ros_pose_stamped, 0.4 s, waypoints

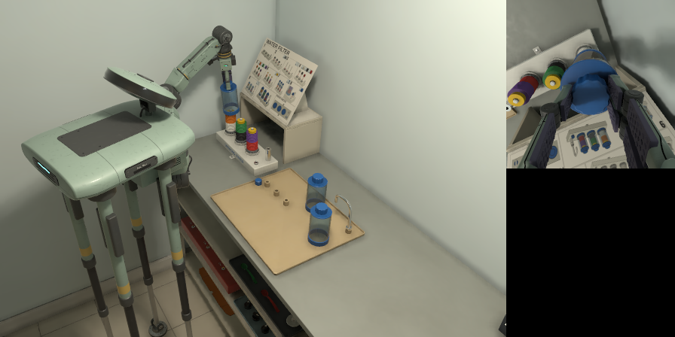R 741 230 331, 16 7 -98, 63 76 16, 42. Base. Camera -617 -1264 1243, 59 57 -57, 70 -72 0
pose: {position: {x: 0.7411, y: 0.2300, z: 0.3314}, orientation: {x: 0.339, y: 0.937, z: 0.060, w: 0.063}}
gripper: {position: 0.0421}
base: {forward: 0.0000, left: 0.0000, turn_left: 0.000}

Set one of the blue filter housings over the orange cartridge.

pose: {position: {x: 0.7578, y: 0.2390, z: 0.2715}, orientation: {x: 0.340, y: 0.940, z: 0.018, w: 0.021}}
gripper: {position: 0.0306}
base: {forward: 0.0000, left: -0.0002, turn_left: 0.000}
